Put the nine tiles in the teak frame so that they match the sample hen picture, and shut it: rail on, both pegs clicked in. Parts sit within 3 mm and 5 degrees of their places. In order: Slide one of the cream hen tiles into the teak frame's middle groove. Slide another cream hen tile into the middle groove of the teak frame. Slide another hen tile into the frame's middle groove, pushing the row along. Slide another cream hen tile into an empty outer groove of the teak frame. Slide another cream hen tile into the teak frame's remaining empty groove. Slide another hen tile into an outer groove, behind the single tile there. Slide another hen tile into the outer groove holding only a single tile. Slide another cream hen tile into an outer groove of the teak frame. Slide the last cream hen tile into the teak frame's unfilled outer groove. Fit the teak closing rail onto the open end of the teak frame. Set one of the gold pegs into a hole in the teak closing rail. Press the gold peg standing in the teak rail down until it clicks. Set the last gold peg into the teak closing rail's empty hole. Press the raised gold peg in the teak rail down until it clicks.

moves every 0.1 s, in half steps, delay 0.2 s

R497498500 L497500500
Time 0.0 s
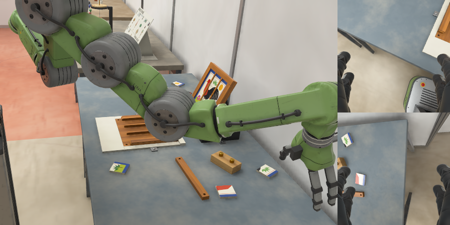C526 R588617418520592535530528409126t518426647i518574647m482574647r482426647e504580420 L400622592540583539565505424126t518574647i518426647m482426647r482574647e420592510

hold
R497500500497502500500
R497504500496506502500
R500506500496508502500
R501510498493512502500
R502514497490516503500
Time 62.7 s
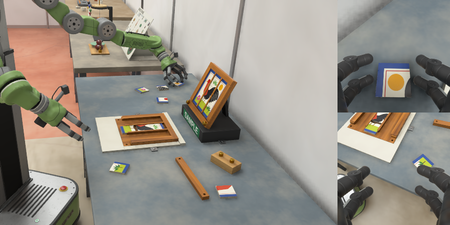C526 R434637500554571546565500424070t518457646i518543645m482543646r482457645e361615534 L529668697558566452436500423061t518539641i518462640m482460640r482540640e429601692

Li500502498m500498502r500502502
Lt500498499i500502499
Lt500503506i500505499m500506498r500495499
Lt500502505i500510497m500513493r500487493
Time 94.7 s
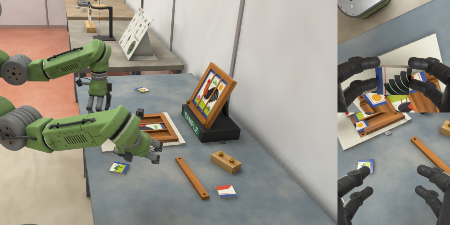C526 R490637468516571569597500477070t518457646i518543645m482543646r482457645e408613454 L443655561499600500515500599036t518526631i518474630m482469632r482531632e369613560

B503441547
B503443545
B503446542
B502449540
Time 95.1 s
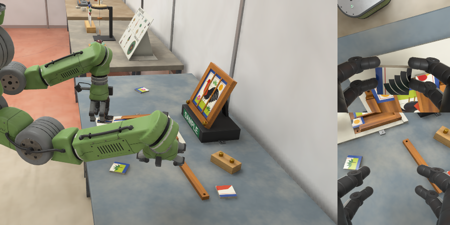C526 R505637466506571570600500491070t518457646i518543645m482543646r482457645e426613440 L445655551499600500501500600036t518526631i518474630m482469632r482531632e372613539

B502453538
B502456535
B501460531
B501465527
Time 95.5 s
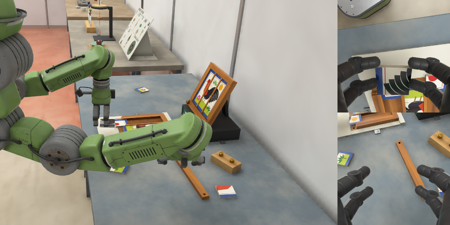C526 R516637466498571571600501502070t518457646i518543645m482543646r482457645e443613431 L447655544499600500490500599036t518526631i518474630m482469632r482531632e376613523

B501470524
B501474521
B500479517
B500484513
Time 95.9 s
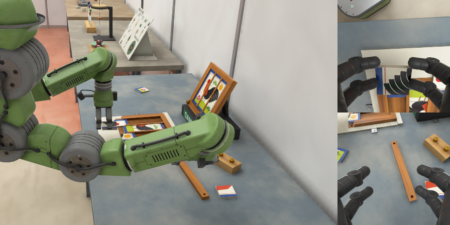C526 R526637467492571570599500511070t518457646i518543645m482543646r482457645e455613425 L450655538499600500481500598036t518526631i518474630m482469632r482531632e381613511

B500489509
B500494504
hold
hold
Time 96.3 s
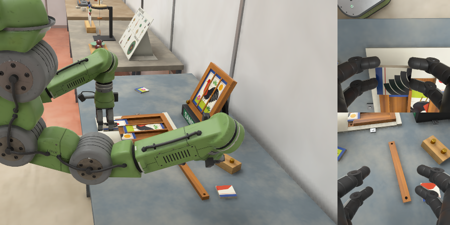C526 R529637467489571570599500514070t518457646i518543645m482543646r482457645e461613423 L451655536500600500477500597036t518526631i518474630m482469632r482531632e383613506

hold
hold
hold
L498518504500498500500
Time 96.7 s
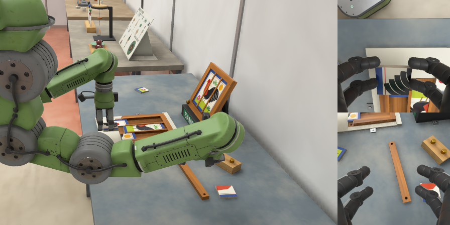C526 R529637468490571570599500514070t518457646i518543645m482543646r482457645e461613423 L451655536500600499477500597036t518526631i518474630m482469632r482531632e384613506

L496538512
L495552518502496499500
L496556519
L498548511
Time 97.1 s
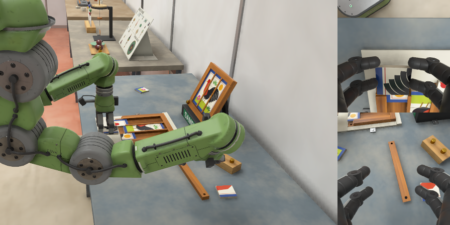C526 R529637467490571570599500514070t518457646i518543645m482543646r482457645e461613423 L451660538499600499476500597036t518526631i518474630m482469632r482531632e384615506

L500536504501498497500
L511520502
L523506507
L529502508
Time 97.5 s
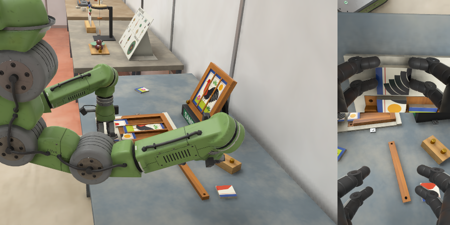C526 R529637467490571570599500514070t518457646i518543645m482543646r482457645e461613423 L451670540500600500474500597036t518526631i518474630m482469632r482531632e383620506

L527502509
L515502505
hold
L499502498
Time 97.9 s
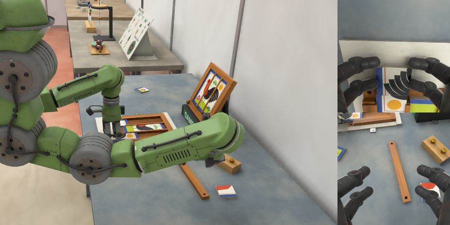C526 R529637467490571570599500514070t518457646i518543645m482543646r482457645e461613423 L457670542500600500474500597036t518526631i518474630m482469632r482531632e388619508

hold
hold
L498502497
L500502496
L509502499
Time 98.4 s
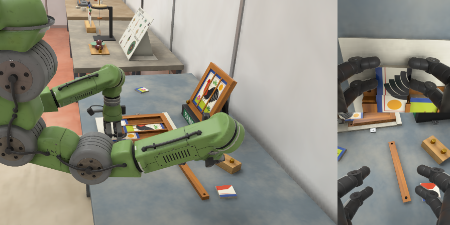C526 R529637467490571570599500514070t518457646i518543645m482543646r482457645e461613423 L458670542501600500474500597036t518526631i518474630m482469632r482531632e389619509

L515502502
L519502504
L522502505
L523502507
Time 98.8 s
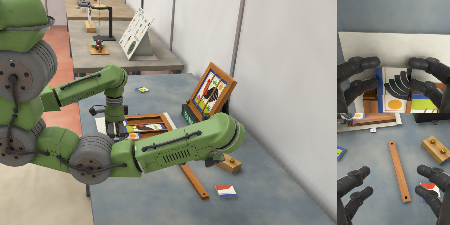C526 R529637467490571570599500514070t518457646i518543645m482543646r482457645e461613423 L460670542500600500474500597036t518526631i518474630m482469632r482531632e390619509

L522502505
L514502503
hold
hold
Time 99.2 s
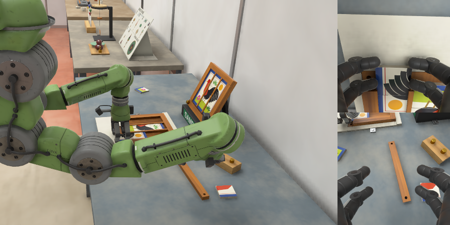C526 R529637467490571570599500514070t518457646i518543645m482543646r482457645e461613423 L465670543500600500474500597036t518526631i518474630m482469632r482531632e395617511

hold
R508512505493514500500 L497498499t500507503i500491505m500527490r500473490
R521526510486528500500 L497496499t500511508i500489510m500528498r500473498
R531530516478544500500 L497492502t500514513i500486513m500523508r500478508
R540526517474554500500 L496492500i500490509m500520508r500481508
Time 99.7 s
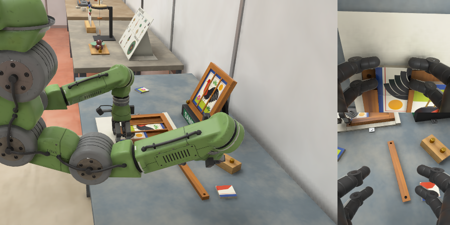C526 R529637467490571570599500513070t518457646i518543645m482543646r482457645e461614423 L466670543500600500474500597037t518527631i518474631m482469632r482531632e396617511

R543524520471558502500 L496498500t500504506i500495505m500516506r500485506
R549522521471560507500 L496504500t500503503m500512503r500488503
R548520519472562511500 L496506500t500501501m500508501r500491501
R546520516473562513500 L496506500t500500499m500505500r500495500
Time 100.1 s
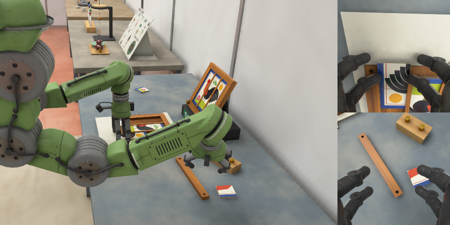C526 R539645470513584553597501475070t518457646i518543645m482543646r482457645e459618427 L466667543502600501474500597069t518542645i518457645m482472646r482528646e396616511

R545520514474560514500 L497506499t500500499m500502499r500499499
R544520512477560517500 L497502499m500499499r500502499
R540520510479560518500 L496482500m500497499r500505499
R538522507481560522500e566462543 L491458504499496503500m500494499r500508499
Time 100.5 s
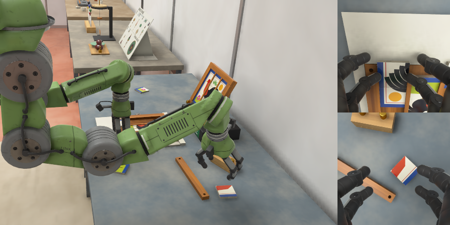C526 R550650473521594527576502435070t518457646i518543645m482543646r482457645e466614434 L466666543501600500474500597069t518542645i518457645m482472647r482527648e396616511

R534524505485560524500 L473438517499478503500m500489499r500512499
R527528502487558525500 L452432533499458503500m500489499r500511499
R516526499491550520500 L437442543500446500500m500491499
R508518497495538515500 L430456547500440500500
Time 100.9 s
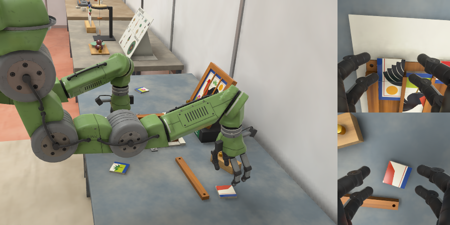C526 R558656474512599506541501409070t518457646i518543645m482543646r482457645e479605443 L464659545500600500468500595070t518543645i518457645m482466646r482535646e395612512

R501508497498520508500 L431468549500436500500
L434474549500436500500
R497500499 L436480548498438501500e478490510
L438480547499438503500e481496512
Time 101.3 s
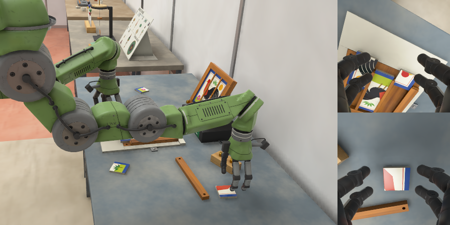C526 R561661474500600500514500401070t518457646i518543645m482543646r482457645e489597446 L450649554501600500431500573070t518543645i518457645m482457645r482542646e387606513

L443482548501438502500e485498514
L445484547501438502500e487496513
L446488546500438500500e489496516
L448488545500438500500e491496520
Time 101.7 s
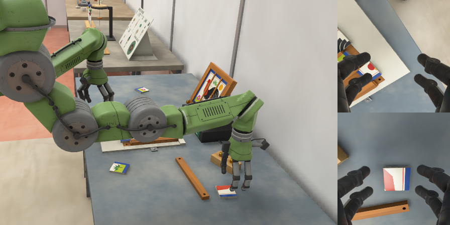C526 R561661474500600500514500401070t518457646i518543645m482543646r482457645e489597446 L439645564500600500408500539070t518543645i518457645m482457645r482542646e382604515

L451488546497438502500e495494525
Re501500502 L453488545491440501500e495484529
L457488544482444495500
L461488539472450489500
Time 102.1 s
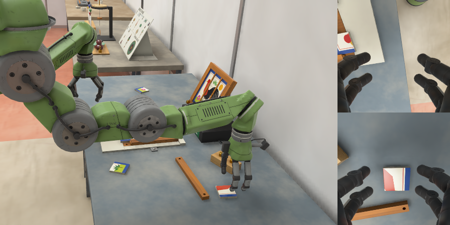C526 R561661474500600500514500401070t518457646i518543645m482543646r482457645e489597446 L427642575500600499401500488070t518543645i518457645m482457645r482542646e380603519

Re503502501 L466490536463454483500e487462554
L468488532462458477500
L469490529464460473500e473482551
L471492528464460470500e469500544
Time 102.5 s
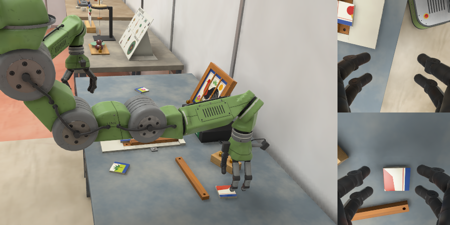C526 R561661474500600500514500401070t518457646i518543645m482543646r482457645e489598446 L419640583511597480413500451070t518543645i518457645m482457645r482542646e377595528

L475494523467460467500e465510534
L476494518470460467500e464516521
Re502494503 L481496512477466472500
L488498508485476476500
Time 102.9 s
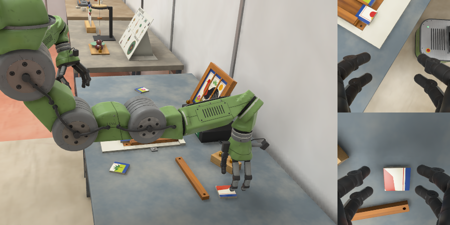C526 R561661474500600500514500401070t518457646i518543645m482543646r482457645e489598446 L414638589540584463432500427070t518543645i518457645m482457645r482542646e371593537

L494498502493488485500
L498500497497496495500
hold
hold
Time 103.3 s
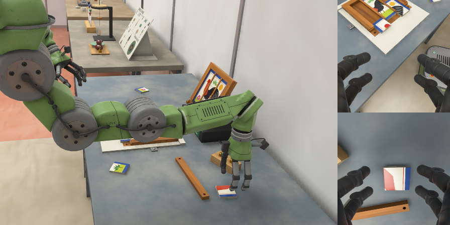C526 R561661474500600500514500401070t518457646i518543645m482543646r482457645e489597446 L412637591560571462446500416070t518543645i518457645m482457645r482542646e365596538

hold
hold
R497498499 L499500498
R496496500
L499500498
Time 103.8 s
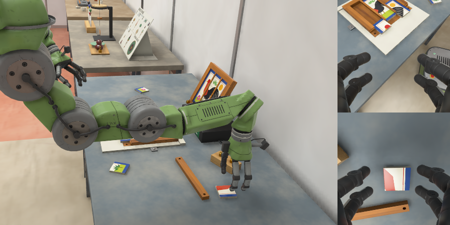C526 R561661474500600500514500401070t518457646i518543645m482543646r482457645e489597446 L412637591560570462447500415070t518543645i518457645m482457645r482542646e365596538

hold
R499500498
hold
R500506496
R502520492500502500500
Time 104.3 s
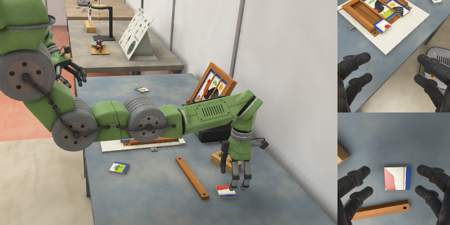C526 R561661474500600500514500401070t518457646i518543645m482543646r482457645e488597446 L412637591560571462447500415070t518543645i518457645m482457645r482542646e365596538

R502530489
R502534492
R500532493
R500526496
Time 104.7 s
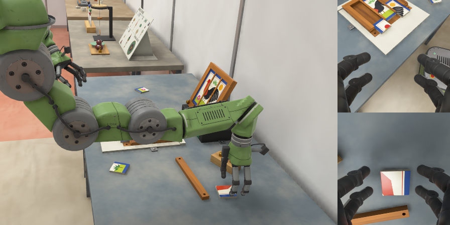C526 R561666473500600500513500401070t518457646i518543645m482543646r482457645e489599446 L412637591560571462447500415070t518543645i518457645m482457645r482542646e365596538

R499518498
R499514498
R497516499
hold
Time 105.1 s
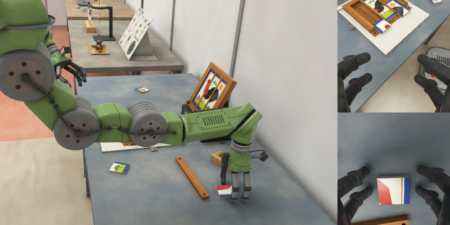C526 R562670472500600500513500401070t518457646i518543645m482543645r482457645e489600445 L412637591560570462447500415070t518543645i518457645m482457645r482542646e365596538

hold
R498516497
hold
Rt500504494i500494493m500494493r500505493
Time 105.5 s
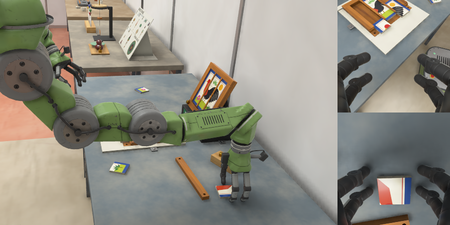C526 R562670472500600500513500401070t518457646i518543645m482543645r482458645e490600446 L412637591560570462447500415070t518543645i518457645m482457645r482542646e365596538

Rt500509489i500488486m500488486r500511486
Rt500511486i500488487m500487487r500513487
Rt500510491i500490492m500490492r500510492
Rt500506496i500497498m500503502r500498502
Ri500497499
